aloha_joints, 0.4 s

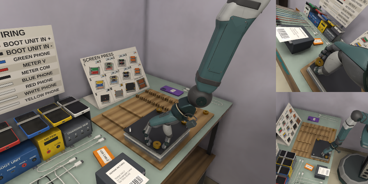R joints -41 48 120 -28 15, 429 357 87, -6 15 -99, 87 50 3, 40, tips 15 19 124, 24 74 126, 6 74 125. Torso joints 742. Base. Camera 82 735 563, 68 -57 -46, -63 -77 1
[-0.724, 0.836, 2.096, -0.480, 0.254, 0.42, 0.015, 0.019, 0.124, 0.024, 0.074, 0.126, 0.006, 0.074, 0.125, 0.742, 0.000, 0.000, 0.000]

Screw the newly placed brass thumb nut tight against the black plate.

[-0.747, 0.826, 2.057, -0.388, -0.036, 0.42, 0.015, 0.019, 0.124, 0.023, 0.074, 0.126, 0.006, 0.075, 0.125, 0.742, 0.000, 0.000, 0.000]
